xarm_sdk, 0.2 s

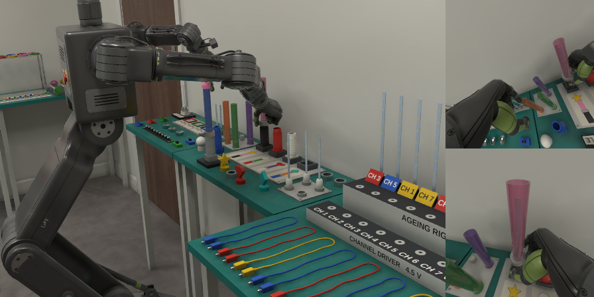R 596 114 862, -2 57 -82, 100 2 -1, 24, tips 15 20 124, 15 74 126, 7 43 74, -10 40 66, -22 39 59. L 473 239 985, 0 0 -100, -92 -39 0, 20, tips 15 -22 124, 15 -72 125, 6 -43 74, -10 -40 66, -21 -39 59. Base. Camera -184 -1518 1352, 34 89 -31, 93 -37 -6
right.set_servo_cartesian([596.2, 114.0, 862.2, -179.5, -34.5, 91.1])
right.set_gripper_position(212)
right.move_thumb(14.7, 19.5, 124.0)
right.move_index(14.9, 73.9, 125.6)
right.move_middle(6.7, 43.2, 73.8)
right.move_ring(-9.9, 39.9, 65.9)
right.move_little(-21.6, 39.2, 59.4)
left.set_servo_cartesian([473.3, 238.8, 985.1, 179.7, -0.1, -67.2])
left.set_gripper_position(181)
left.move_thumb(15.2, -22.2, 123.9)
left.move_index(15.1, -71.8, 125.0)
left.move_middle(6.1, -43.5, 73.9)
left.move_ring(-10.0, -40.0, 66.2)
left.move_little(-21.0, -39.4, 59.4)
base.move(0.0, 0.0, 0.0)

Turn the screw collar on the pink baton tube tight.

right.set_servo_cartesian([596.7, 114.2, 864.0, -179.3, -34.9, 99.0])
right.set_gripper_position(166)
right.move_thumb(14.7, 24.5, 125.0)
right.move_index(14.9, 67.9, 125.6)
right.move_middle(6.7, 43.3, 73.4)
right.move_ring(-9.9, 40.0, 65.4)
right.move_little(-21.1, 39.2, 58.7)
left.set_servo_cartesian([473.0, 239.5, 985.1, 179.8, -0.1, -67.2])
left.set_gripper_position(185)
left.move_thumb(14.9, -22.6, 123.9)
left.move_index(15.0, -70.9, 125.0)
left.move_middle(6.0, -43.7, 74.2)
left.move_ring(-10.1, -40.0, 66.3)
left.move_little(-21.5, -38.6, 59.0)
